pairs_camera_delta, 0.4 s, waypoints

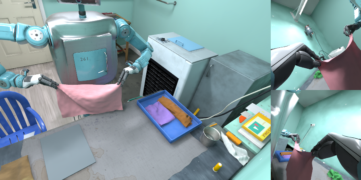R -418 -24 807, 75 35 57, 66 -28 -70, 0, tips 13 44 124, 21 50 125, 3 47 125. L -88 -36 892, -52 85 -3, 16 13 98, 0, tips 16 -42 125, 23 -51 126, 3 -43 123. Base. Camera 814, 9 -77 -64

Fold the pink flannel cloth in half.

R: position x=-4 y=-5 z=+21 rotation rx=-0.2 ry=-0.7 rz=-0.1 thumb thumb_x=+4 thumb_y=+23 thumb_z=-10 index index_x=-2 index_y=-17 index_z=-8 middle middle_x=+2 middle_y=-9 middle_z=-4 | L: position x=-5 y=-6 z=+22 rotation rx=+0.0 ry=+0.1 rz=+0.0 thumb thumb_x=+3 thumb_y=-25 thumb_z=-11 index index_x=-5 index_y=+18 index_z=-8 middle middle_x=+1 middle_y=+5 middle_z=-3
